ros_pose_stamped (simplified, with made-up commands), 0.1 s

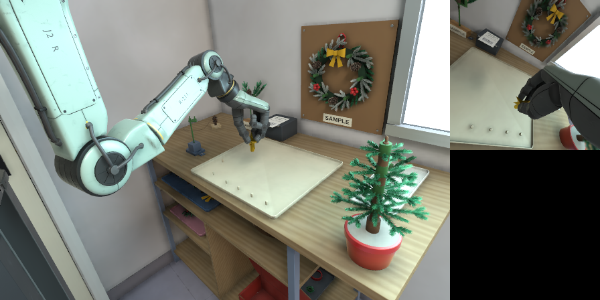R 512 134 182, 0 1 -100, 99 -11 0, 5, tips 20 44 149, 31 68 149, 8 69 150, -13 51 67. Camera 73 -480 521, 44 78 -44, 84 -54 -12
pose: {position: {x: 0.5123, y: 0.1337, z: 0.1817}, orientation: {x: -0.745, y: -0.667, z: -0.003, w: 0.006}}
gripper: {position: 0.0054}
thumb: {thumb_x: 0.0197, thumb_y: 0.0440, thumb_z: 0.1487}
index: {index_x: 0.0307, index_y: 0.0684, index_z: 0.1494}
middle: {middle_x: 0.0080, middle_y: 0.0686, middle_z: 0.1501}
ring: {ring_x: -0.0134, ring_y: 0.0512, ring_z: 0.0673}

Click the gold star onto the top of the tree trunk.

pose: {position: {x: 0.5281, y: 0.0779, z: 0.2096}, orientation: {x: -0.773, y: -0.634, z: 0.000, w: 0.002}}
gripper: {position: 0.0000}
thumb: {thumb_x: 0.0198, thumb_y: 0.0568, thumb_z: 0.1447}
index: {index_x: 0.0299, index_y: 0.0637, index_z: 0.1477}
middle: {middle_x: 0.0075, middle_y: 0.0608, middle_z: 0.1468}
ring: {ring_x: -0.0133, ring_y: 0.0510, ring_z: 0.0671}
